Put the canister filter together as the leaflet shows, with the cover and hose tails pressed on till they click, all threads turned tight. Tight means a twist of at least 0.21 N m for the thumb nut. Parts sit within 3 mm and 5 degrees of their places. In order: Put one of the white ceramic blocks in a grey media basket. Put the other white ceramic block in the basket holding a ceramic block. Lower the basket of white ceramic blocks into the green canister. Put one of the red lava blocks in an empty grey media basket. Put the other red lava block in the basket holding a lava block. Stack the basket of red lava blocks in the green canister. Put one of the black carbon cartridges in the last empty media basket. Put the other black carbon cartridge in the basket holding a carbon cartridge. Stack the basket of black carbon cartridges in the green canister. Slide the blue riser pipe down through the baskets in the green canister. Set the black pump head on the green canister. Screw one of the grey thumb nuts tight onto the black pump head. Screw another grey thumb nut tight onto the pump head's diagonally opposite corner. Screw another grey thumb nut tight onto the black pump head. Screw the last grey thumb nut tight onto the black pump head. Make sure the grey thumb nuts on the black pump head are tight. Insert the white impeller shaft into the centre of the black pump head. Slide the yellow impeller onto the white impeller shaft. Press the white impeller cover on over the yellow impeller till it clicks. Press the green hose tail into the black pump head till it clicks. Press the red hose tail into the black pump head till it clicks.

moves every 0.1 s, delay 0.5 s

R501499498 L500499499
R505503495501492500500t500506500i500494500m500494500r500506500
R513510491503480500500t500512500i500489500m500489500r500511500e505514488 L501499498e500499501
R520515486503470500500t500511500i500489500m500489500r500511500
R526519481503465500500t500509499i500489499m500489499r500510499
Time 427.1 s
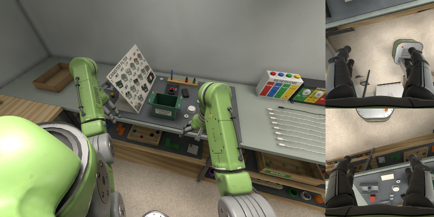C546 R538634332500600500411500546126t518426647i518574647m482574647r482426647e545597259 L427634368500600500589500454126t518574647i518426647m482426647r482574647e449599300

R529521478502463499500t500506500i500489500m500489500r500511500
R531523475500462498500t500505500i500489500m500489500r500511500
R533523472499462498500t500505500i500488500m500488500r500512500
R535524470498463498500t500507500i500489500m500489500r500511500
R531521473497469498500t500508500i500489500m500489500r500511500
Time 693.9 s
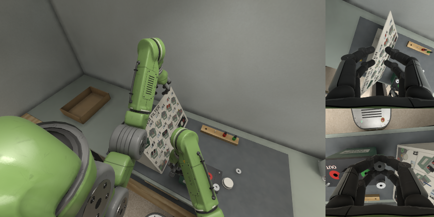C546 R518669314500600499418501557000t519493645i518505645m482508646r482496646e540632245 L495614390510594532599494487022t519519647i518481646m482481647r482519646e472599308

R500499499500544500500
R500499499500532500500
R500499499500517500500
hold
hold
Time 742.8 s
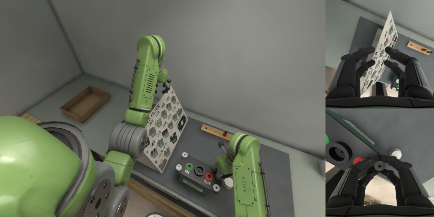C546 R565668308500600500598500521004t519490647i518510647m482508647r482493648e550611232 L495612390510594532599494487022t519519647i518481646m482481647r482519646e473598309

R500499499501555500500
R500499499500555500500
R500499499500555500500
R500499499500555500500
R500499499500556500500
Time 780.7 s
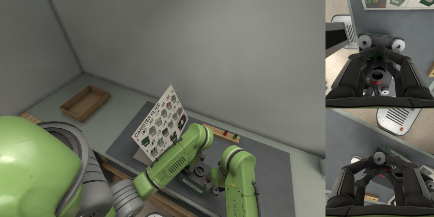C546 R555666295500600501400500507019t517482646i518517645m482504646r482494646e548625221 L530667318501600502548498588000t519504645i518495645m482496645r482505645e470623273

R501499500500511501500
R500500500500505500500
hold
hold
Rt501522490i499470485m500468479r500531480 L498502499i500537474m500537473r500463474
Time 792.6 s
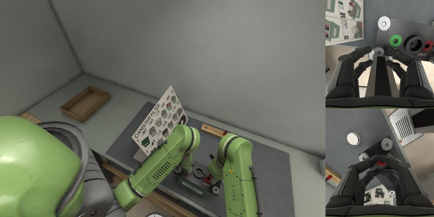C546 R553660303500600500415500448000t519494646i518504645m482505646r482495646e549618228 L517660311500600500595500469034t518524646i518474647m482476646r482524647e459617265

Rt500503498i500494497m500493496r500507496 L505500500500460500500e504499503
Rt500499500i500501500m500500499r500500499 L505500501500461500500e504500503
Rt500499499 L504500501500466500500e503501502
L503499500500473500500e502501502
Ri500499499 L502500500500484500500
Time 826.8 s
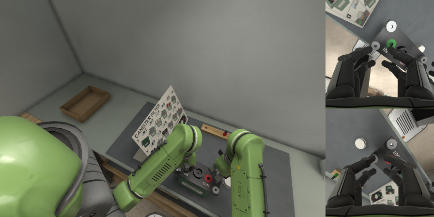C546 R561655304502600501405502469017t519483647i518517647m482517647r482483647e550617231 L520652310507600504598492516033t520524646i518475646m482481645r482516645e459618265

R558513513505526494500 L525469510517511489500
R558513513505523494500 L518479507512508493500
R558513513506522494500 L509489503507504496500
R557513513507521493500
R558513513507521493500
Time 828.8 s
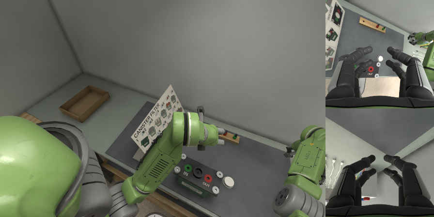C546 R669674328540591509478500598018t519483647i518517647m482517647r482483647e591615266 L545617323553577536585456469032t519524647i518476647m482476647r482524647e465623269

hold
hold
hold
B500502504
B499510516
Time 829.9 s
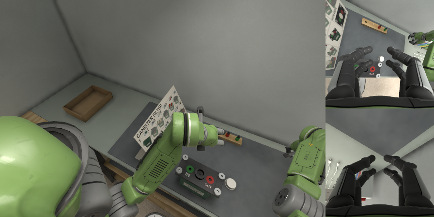C546 R668675329539591510478499597018t519483647i518517647m482517647r482483647e590615265 L544618324552577537585457469032t519524647i518476647m482476647r482524647e465623270

B497530551
B498522537
B499512520
hold
hold
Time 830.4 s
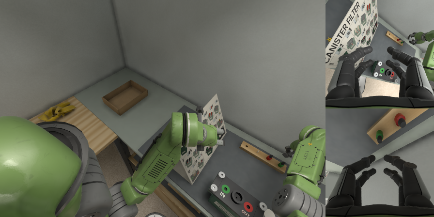C547 R669674328540591509478500597018t519483647i518517647m482517647r482483647e594615261 L545618323553577536584456469032t519524647i518476647m482476647r482524647e469623267

hold
hold
hold
hold
R490508498
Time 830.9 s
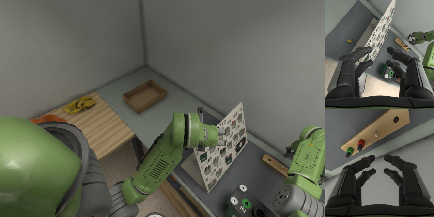C546 R670674328540591509478500597018t519483647i518517647m482517647r482483647e592615266 L545618323553577536584456469032t519524647i518476647m482476647r482524647e467623269

R486520495
R486524493
R489521495
R493519497
R495517499
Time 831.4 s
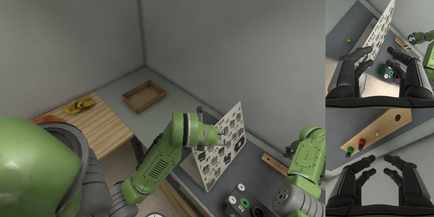C546 R669674328540591509478500597018t519483647i518517647m482517647r482483647e591615266 L544618323553577536585456469032t519524647i518476647m482476647r482524647e466623269

R497514500
R498513499
R499507499
hold
hold
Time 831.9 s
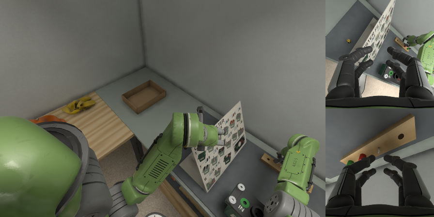C546 R663686326540591509478500597018t519483647i518517647m482517647r482483647e586621263 L545618323553577536585457469032t519524647i518476647m482476647r482524647e465623269

hold
hold
hold
R500498499
hold
hold
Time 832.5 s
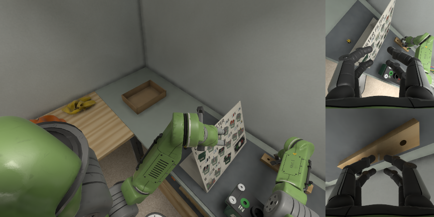C546 R662691326540591509478500597018t519483647i518517647m482517647r482483647e586622264 L545618323553577536585457469032t519524647i518476647m482476647r482524647e465623269

hold
R500500499
R501501498
R501501498
R500500499
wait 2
Rt500504500i500497500m500497500r500503500
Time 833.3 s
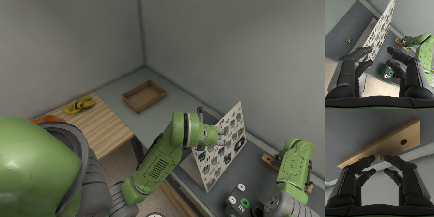C546 R663691326540591509478500597018t519483647i518517647m482517647r482483647e587622263 L545618323553577536585457469032t519524647i518476647m482476647r482524647e465623269

Rt500506500i500495500m500494500r500505500
Rt500506500i500495500r500505500
Rt500506500i500494500m500494500r500505500
Rt500506500i500494500m500494500r500505500
Rt500506500i500494500m500494500r500505500
Rt500501500i500499500m500494500r500505500
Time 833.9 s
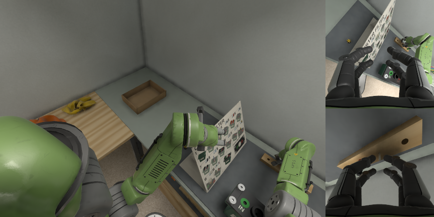C546 R664691326540591509478500597014t519485647i518516647m482516647r482484647e587621264 L545618323553577536585457469032t519524647i518476647m482476647r482524647e465623269

Rr500505500
Rt500506497i500492496m500495497r500505497
hold
Ri500492497m500495497
R499498499r500504498
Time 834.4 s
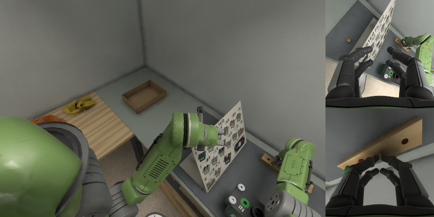C546 R664691326540591509478500597002t519493648i518510648m482507647r482491647e587621264 L545618323553577536585457469032t519524647i518476647m482476647r482524647e465623269

R498492499
R497485500
R497481500
R497479500
R498474500
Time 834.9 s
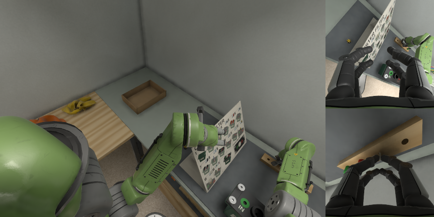C546 R663691326540591509478500597001t519493647i518510647m482505646r482493646e587621264 L545618323553577536585457469032t519524647i518476647m482476647r482524647e465623269

R497468500
R492471498
R483477496502501501500
R469481493503501501500
R457481491504500502500
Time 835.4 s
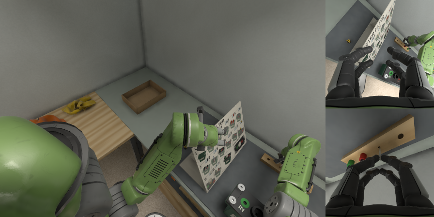C546 R663683326540591509478500597001t519493647i518510647m482505646r482493646e586622263 L545618323553577536585457469032t519524647i518476647m482476647r482524647e465623269

R449481489503498502500
R445481488502497501500
R443481487502496501500
R444480486501495501500
R445480484499493500500
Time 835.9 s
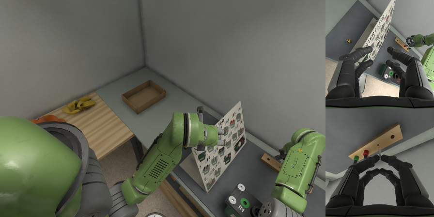C546 R653670324539591512478496597001t519493647i518510647m482505646r482493646e581624259 L544618323553577536585457469032t519524647i518476647m482476647r482524647e465623269

R445481482498492500500
R446481479498492499500
R447481477497491499500
R449481476496489499500
R453483476496489498500
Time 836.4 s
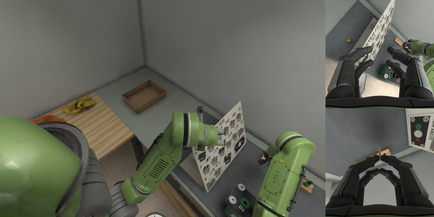C546 R624659318537591519471492595001t519493647i518510647m482505646r482493646e565631246 L545618323553577536585456469032t519524647i518476647m482476647r482524647e466623269

R463487479496491499500
R475491484497494500500
R488496491498497500500
R496499497
hold
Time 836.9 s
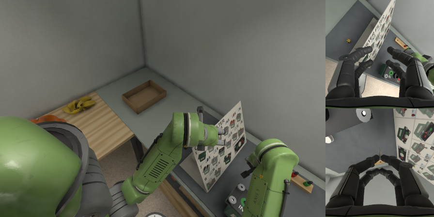C546 R596648306536591522454497589001t519493647i518510647m482505646r482493646e552631232 L545618324553577536585456469032t519524647i518476647m482476647r482524647e466623270

hold
hold
hold
R500500499
R500501499
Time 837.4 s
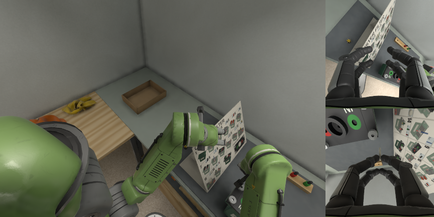C546 R587645301535591522447500585001t519493647i518510647m482505646r482493646e549629224 L545618324553577536585456469032t519524647i518476647m482476647r482524647e466623270

hold
hold
R499499499
hold
B500501496
B498505483
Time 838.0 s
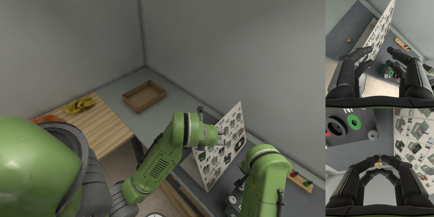C546 R587646301535591521448500585001t519493647i518510647m482505646r482493646e549629224 L545618324553577536585456469032t519524647i518476647m482476647r482524647e466623270

B496511466
B495516451
B495520440
B494522435
B494522435
B494520440
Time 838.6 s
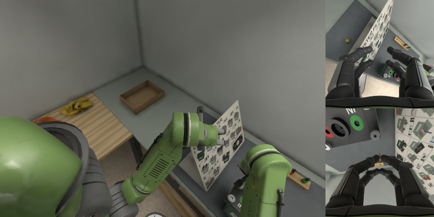C546 R586646301535591521448500585001t519493647i518510647m482505646r482493646e549629225 L545618324553577536585457469032t519524647i518476647m482476647r482524647e465623269

B495517450
B497512465
B499505483
hold
hold
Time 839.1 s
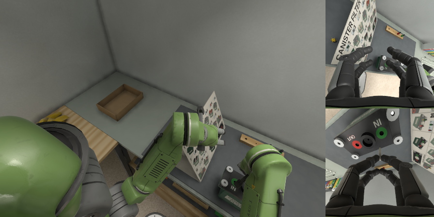C546 R587645301535591522447500585001t519493647i518510647m482505646r482493646e551629225 L545618324553577536584456469032t519524647i518476647m482476647r482524647e467623269

hold
hold
hold
R501507501
R505515503501500501500
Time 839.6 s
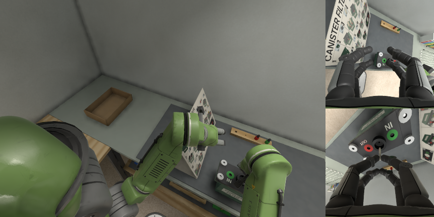C546 R587646301535591521448500585001t519493647i518510647m482505646r482493646e549629224 L545618324553577536584456469032t519524647i518476647m482476647r482524647e466623269

R507517503
R506516502
R503515500501500500500
R500513499
R498507499
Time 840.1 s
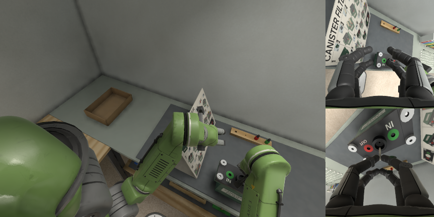C546 R588648302535591521448500585001t519493647i518510647m482505646r482493646e549630224 L545618324553577536585456469032t519524647i518476647m482476647r482524647e466623270

R498502499
hold
hold
R501501499
R502503499
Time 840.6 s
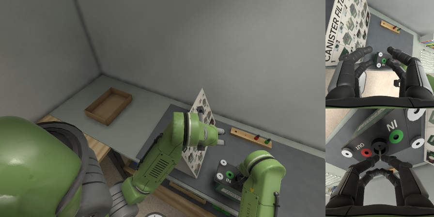C546 R589656302534591523448499585001t519493647i518510647m482505646r482493646e549634223 L545618324553577536585457469032t519524647i518476647m482476647r482524647e466623270

R502504499
R500505499
R499505499
R499505499
hold
hold
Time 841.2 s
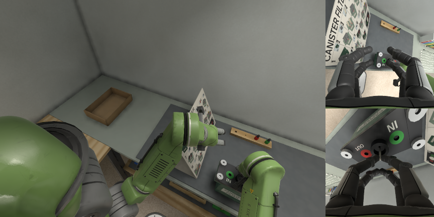C546 R590657303534591523448498585001t519493647i518510647m482505646r482493646e549635222 L545618324553577536585456469032t519524647i518476647m482476647r482524647e466623270

hold
hold
Rt500504499i500494498m500497499r500503499 L491500508496495499500t500499500i500501500m500501500r500499500
R500498500t500501500i500498500m500499500r500501500 L482500518491489499500
R499493500t500499500i500501500m500501500r500499500 L473500528486482499500
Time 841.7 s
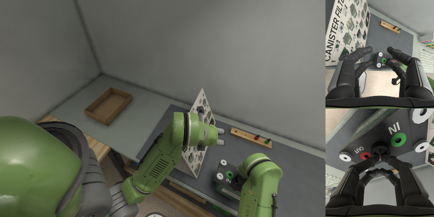C546 R590660302534591523448498585001t519493647i518510647m482505646r482493646e548636222 L545618324553577536585456469032t519524647i518476647m482476647r482524647e466623270

R499486499t500499500i500501500m500501500r500499500 L467501535484478499500
R499479499t500498499i500502499m500502499r500498499 L462503539483475499500
R500475499t500498500i500502500m500503500r500497500 L460505539484474500500
R499475499t500494500i500505500m500507500r500494500 L460509538485475501500
R499479499t500493500m500508501r500494501 L462513536486475501500
R499487500t500495499i500503499m500506500 L465519532487477502500
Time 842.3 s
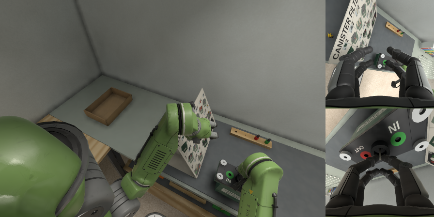C546 R590659303534591523447498585002t519492648i518511648m482506647r482492646e549635222 L538618331549580534587453488031t519523647i518476647m482477647r482523647e467621272

Ri500501499 L469526527488481504500
L476532520490487505500
L482537514492491506500
R500500498 L488545507492496507500
L493551502492501508500
